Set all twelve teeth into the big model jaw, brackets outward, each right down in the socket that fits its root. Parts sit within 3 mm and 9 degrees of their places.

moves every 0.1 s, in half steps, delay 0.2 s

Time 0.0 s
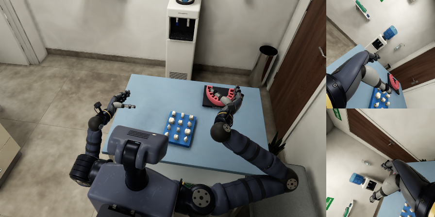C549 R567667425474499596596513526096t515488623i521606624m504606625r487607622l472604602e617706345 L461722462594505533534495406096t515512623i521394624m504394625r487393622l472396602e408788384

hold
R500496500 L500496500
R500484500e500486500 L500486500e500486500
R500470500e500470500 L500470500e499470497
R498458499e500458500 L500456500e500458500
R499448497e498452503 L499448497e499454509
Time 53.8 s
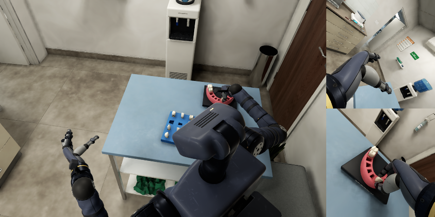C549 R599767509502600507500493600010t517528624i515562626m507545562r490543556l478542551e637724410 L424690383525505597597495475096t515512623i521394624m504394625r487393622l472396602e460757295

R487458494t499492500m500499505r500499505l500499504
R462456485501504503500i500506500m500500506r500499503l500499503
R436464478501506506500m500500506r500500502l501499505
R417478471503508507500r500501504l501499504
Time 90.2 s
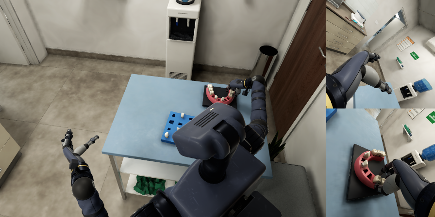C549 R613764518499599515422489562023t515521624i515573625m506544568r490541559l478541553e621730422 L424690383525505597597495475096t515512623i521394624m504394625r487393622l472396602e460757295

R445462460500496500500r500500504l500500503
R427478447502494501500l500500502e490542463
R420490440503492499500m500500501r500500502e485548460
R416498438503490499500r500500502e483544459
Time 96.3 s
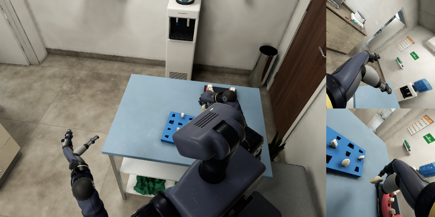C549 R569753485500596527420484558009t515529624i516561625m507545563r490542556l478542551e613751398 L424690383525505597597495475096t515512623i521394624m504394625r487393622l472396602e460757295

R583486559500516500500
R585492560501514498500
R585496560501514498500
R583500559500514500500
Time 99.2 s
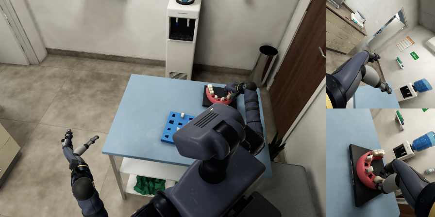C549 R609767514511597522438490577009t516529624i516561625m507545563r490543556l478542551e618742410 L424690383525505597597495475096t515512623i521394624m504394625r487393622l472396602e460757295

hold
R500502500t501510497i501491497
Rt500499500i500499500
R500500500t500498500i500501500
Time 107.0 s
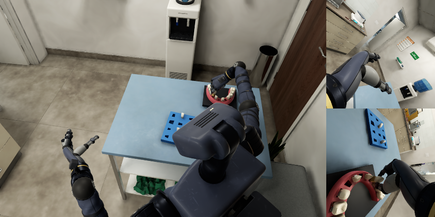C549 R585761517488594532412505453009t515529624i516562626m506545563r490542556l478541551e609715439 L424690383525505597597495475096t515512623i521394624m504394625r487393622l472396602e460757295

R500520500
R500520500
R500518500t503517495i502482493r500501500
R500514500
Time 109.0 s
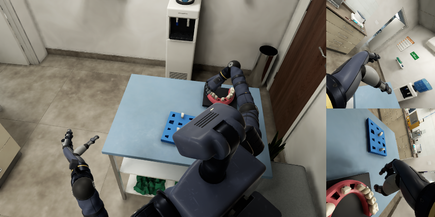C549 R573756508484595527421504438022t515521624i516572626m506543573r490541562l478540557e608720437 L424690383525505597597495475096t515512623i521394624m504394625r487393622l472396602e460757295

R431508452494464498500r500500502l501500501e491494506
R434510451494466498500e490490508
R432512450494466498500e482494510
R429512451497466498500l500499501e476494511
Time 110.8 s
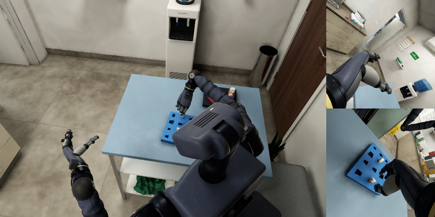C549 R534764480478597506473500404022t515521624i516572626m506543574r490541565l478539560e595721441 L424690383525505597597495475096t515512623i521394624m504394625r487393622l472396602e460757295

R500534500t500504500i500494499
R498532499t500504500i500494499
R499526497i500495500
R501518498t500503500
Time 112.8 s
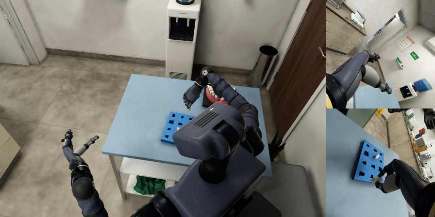C549 R546756485483597515433500425005t515531624i517559625m506544566r490541558l478541553e614718435 L424690383525505597597495475096t515512623i521394624m504394625r487393622l472396602e460757295

R550490522500554500500e566472471
R550490522500554500500i502483494m500501499r499501499l500501499
R548488521500556500500
R548488521500556500500
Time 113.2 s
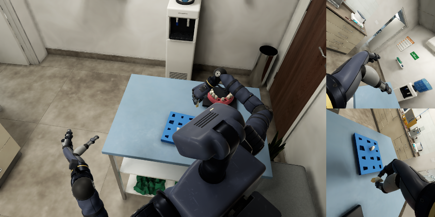C549 R558754490491597520409500458005t515531624i517559625m506544563r490542557l478541552e628712429 L424690383525505597597495475096t515512623i521394624m504394625r487393622l472396602e460757295

R548486521500554500500
R546488522500554500500
R546490522500554500500
R547492523500554500500
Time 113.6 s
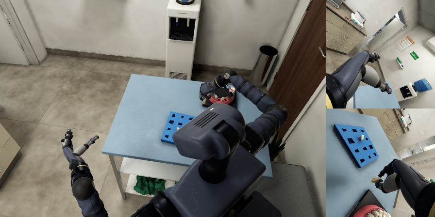C549 R568751495499598522400500498005t515532624i516560625m506545563r489542556l478542551e639704423 L424690383525505597597495475096t515512623i521394624m504394625r487393622l472396602e460757295

R549494524501554498500
R552496523501554498500
R552498523500556500500
R553500524500556500500
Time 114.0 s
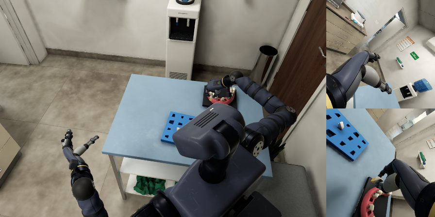C549 R579750499508597521407500537005t515532624i516560625m506545563r489542556l478542551e643704417 L424690383525505597597495475096t515512623i521394624m504394625r487393622l472396602e460757295

R555500525501554498500
R557500526501554498500
R558502527500552500500
R556504528500548500500
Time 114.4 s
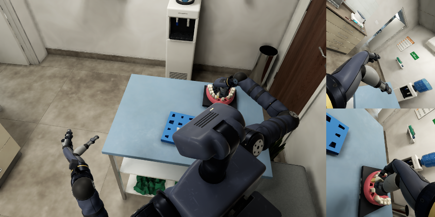C549 R591749505515597516429500571005t515532624i516560625m506545563r489542556l478542551e644707414 L424690383525505597597495475096t515512623i521394624m504394625r487393622l472396602e460757295

R547506523499540497500
R536508518499530497500t503517494i503482493r500501500
R521512508500516500500
R508514503e502496501
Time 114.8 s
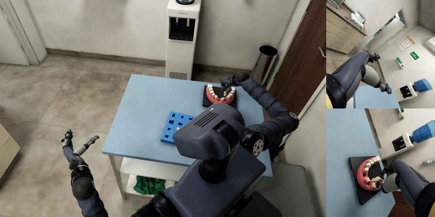C549 R602751510520598510456500590005t515532624i516560625m506545563r489542556l478542551e644707415 L424690383525505597597495475096t515512623i521394624m504394625r487393622l472396602e460757295

R500510500501500498500e502494501
R498504499501500498500
hold
hold
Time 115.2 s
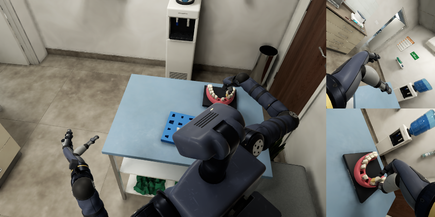C549 R604753510521597509460500592005t516532624i516560625m506545563r490543556l478542551e644706415 L424690383525505597597495475096t515512623i521394624m504394625r487393622l472396602e460757295

hold
R500512500503500499500
R500524500504502500500
R500530500504502500500
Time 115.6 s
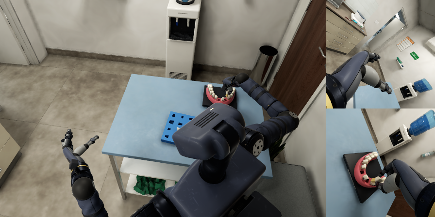C549 R604754510521597510460499592005t516532624i516560625m506545563r490543556l478542551e644707415 L424690383525505597597495475096t515512623i521394624m504394625r487393622l472396602e460757295

R500530500
R501528498
R500522500
R500518500
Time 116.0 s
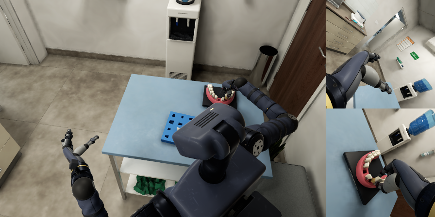C549 R604760510521597511461497592005t516532624i516560625m506545563r490543556l478542551e644710413 L424690383525505597597495475096t515512623i521394624m504394625r487393622l472396602e460757295

R500518500
R500520500
R500522500
R500518500
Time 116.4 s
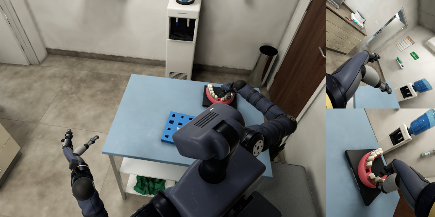C549 R604765510521597512461497592005t516532624i516560625m506545563r490543556l478542551e643711413 L424690383525505597597495475096t515512623i521394624m504394625r487393622l472396602e460757295

R498514499
hold
hold
R500502500
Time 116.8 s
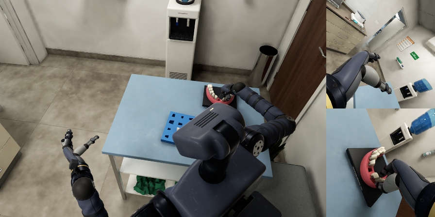C549 R604767510521597512461497592005t516532624i516559625m506545563r490543556l478542551e643712413 L424690382525505597597495475096t515512623i521394624m504394625r487393622l472396602e460757295

hold
Rt502513496i502486495
Rt500504499i500495499
R500504500t500499500i500501500
R500502500t500498500i500502500
R500498500t500497500i500503500
R502490501t501496500i500504500
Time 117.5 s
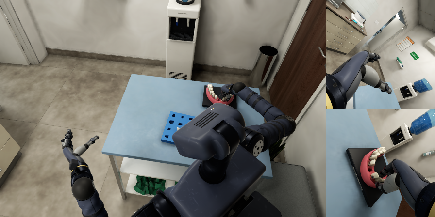C549 R604768510521597512461497592008t515530624i516561626m506545563r490543556l478542551e643712413 L424690382525505597597495475096t515512623i521394624m504394625r487393622l472396602e460757295

R500482500t500492500i499510500m500499505r500498503l501498503
R496470495t499494500m500499504r500499503l500499503
R489458491t499496500m500500506r500498506l500499504
R470456476500506504500m500500506r500500504
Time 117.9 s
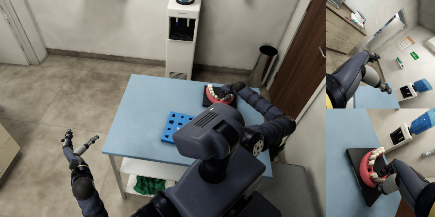C549 R604765510521597511461497592018t516524624i516569626m506544565r490542558l478541553e643711413 L424690383525505597597495475096t515512623i521394624m504394625r487393622l472396602e460757295

R446462461499512509500m500500506r500500502e503506492
R428476445500516512500m500499504r500500502l500500502e499512494
R418488439499518513500m500500502r500500502
R416498435498520515500m500500501r500500502
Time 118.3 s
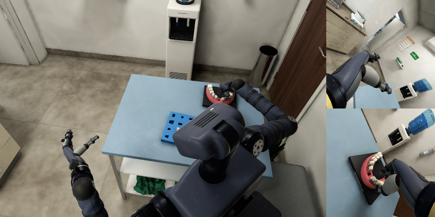C549 R595757504517598511466496594022t515521624i515572626m506544572r490541562l478541556e644712412 L424690383525505597597495475096t515512623i521394624m504394625r487393622l472396602e460757295

R416502435499522516500r500500502l501500501
R416506435501524517500
R416506435503524518500
R416508435503522518500r500499501l500499501
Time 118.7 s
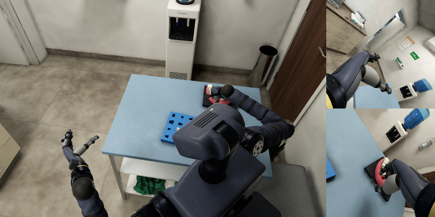C549 R577757490507599509482493598022t515521624i515572626m506543574r490541565l478540558e640720411 L424690383525505597597495475096t515512623i521394624m504394625r487393622l472396602e460757295

R416510435503522518500
R416512435504522517500
R414512434504522517500l501500501
R414510434504522517500e426564494
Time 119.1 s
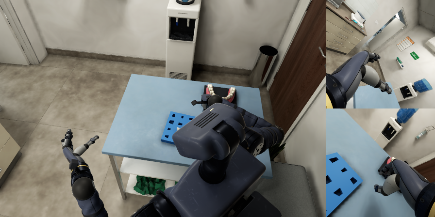C549 R558758476496599511500489599022t515521624i515572626m506543574r490540566l478539559e630733411 L424690383525505597597495475096t515512623i521394624m504394625r487393622l472396602e460757295

R415508432505520515500
R417508433506518513500
R421508438505516510500
R435510450504512509500
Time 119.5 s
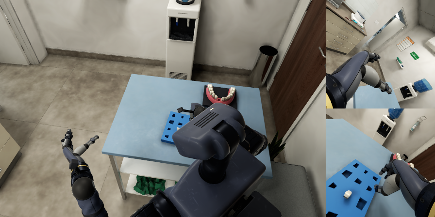C549 R540760462487598516517486598022t515521624i515572626m506543574r490540566l479540560e613746408 L424690383525505597597495475096t515512623i521394624m504394625r487393622l472396602e460757295

R452514463503508507500
R475516480
R493514493500502500500e497502498
R502510501
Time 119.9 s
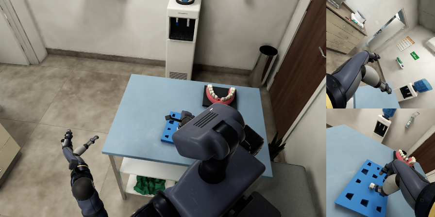C549 R527762453482596521526484595022t515521624i515572626m506543574r490540566l479540560e602753404 L424690382525505597597495475096t515512623i521394624m504394625r487393622l472396602e460757295

hold
R500502500
hold
hold
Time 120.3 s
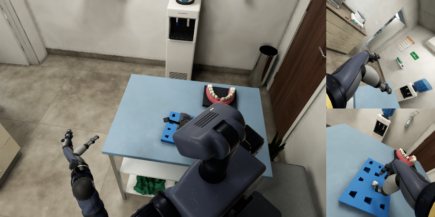C549 R527764453483596521527484595022t515521624i515572626m506543574r490540566l479540560e602753405 L424690383525505597597495475096t515512623i521394624m504394625r487393622l472396602e460757295

hold
R500514500t500505500i500494500
R500528500
R501534498i500494500
R501532498t500504500i500494500
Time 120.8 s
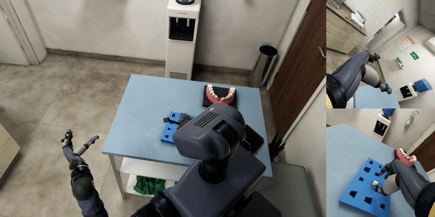C549 R527766453483596521527484595018t515524624i515569626m506543574r490540566l479540560e603753404 L424690383525505597597495475096t515512623i521394624m504394625r487393622l472396602e460757295

R500526500i500494500
R500518500t500504500i500493499
R500508500t500504500i501493500
Rt500504500i501494500
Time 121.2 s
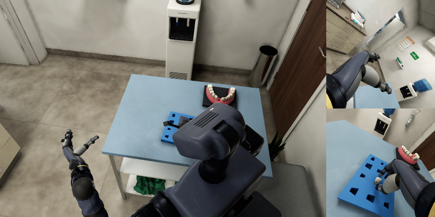C549 R527773453483596521527484595010t515528624i515562626m506543574r490540566l479540560e604753401 L424690383525505597597495475096t515512623i521394624m504394625r487393622l472396602e460757295

Rt500505499i501494498l500500499
R500500500t501512496i502487494m500500497r500500497l500500497
R500494500t501518494i503482492
R500482500t502518494i503484493m500500497r500500497l501500497
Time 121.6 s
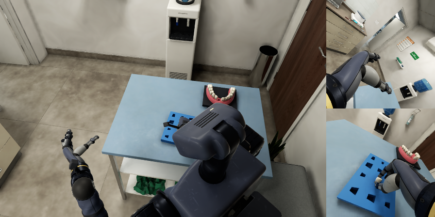C549 R527773453483596521527484595007t515529625i516559626m506543574r490540566l479540559e604753401 L424690383525505597597495475096t515512623i521394624m504394625r487393622l472396602e460757295

R500468500t502519494i503483494m500500497r500500497l501501498
R503458502m500500497l501501498e495494518
R516446512m500500497r500500497l500500498e502488527
R531438526500502500500e510482530
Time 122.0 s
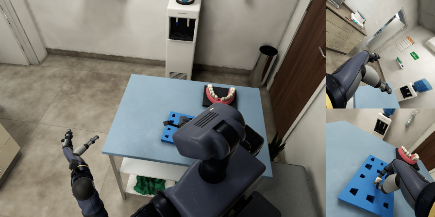C549 R527768453483596521527484595006t515530624i516558625m507544570r490540562l479540555e603753403 L424690383525505597597495475096t515512623i521394624m504394625r487393622l472396602e460757295

R551450544m500500497r500501497l500500498e532476525
R567468559500504500500e553468517
R577484565500504500500m500500497r500501498l500501498
R581494567500504500500
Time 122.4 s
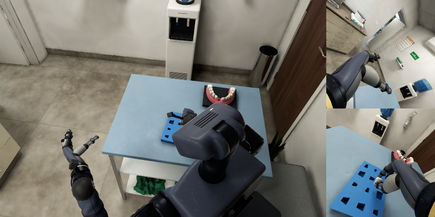C549 R535757460483596521528484595006t515530624i516558626m507544566r490540559l479540553e610748408 L424691383525505597597495475096t515512623i521394624m504394625r487393622l472396602e460757295

R581498567500504500500
R578494568500506500500m500501498r500501499l500501499e556466497
R578488568500506500500e549464500
R578482568503506499500e544466502
